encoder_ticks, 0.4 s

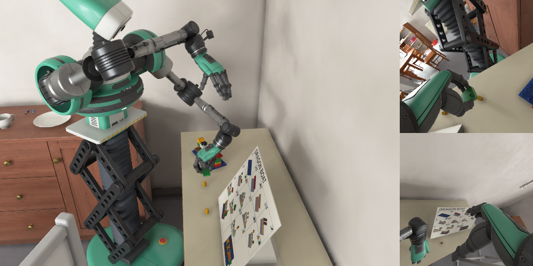R joints 119 4 -91 94 -100 93 -85, 413 122 1218, -1 0 -100, 99 -11 -1, 96, tips 15 -12 123, 21 106 124, 4 106 125, -13 107 122, -28 104 102. L joints 22 36 -37 90 75 -98 -107, 335 179 812, 0 0 -100, 74 67 1, 25, tips 15 -28 124, 23 -69 125, 6 -68 125, -9 -41 57, -21 -40 52. Torso joints 351. Base. Camera 979 -854 1700, -47 73 -50, 85 53 -2
3397,2088,1015,3116,913,3106,1084,96,15,-12,123,21,106,124,4,106,125,-13,107,122,-28,104,102,2300,2458,1627,3069,2905,931,829,25,15,-28,124,23,-69,125,6,-68,125,-9,-41,57,-21,-40,52,351,0,0,2048

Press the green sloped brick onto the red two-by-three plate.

3397,2088,1015,3116,913,3107,1084,96,15,-12,123,21,106,124,4,106,125,-13,107,122,-28,104,102,2181,2616,1763,3136,3010,964,834,11,18,-63,109,22,-49,119,6,-49,117,-10,-43,56,-21,-41,51,351,0,0,2048
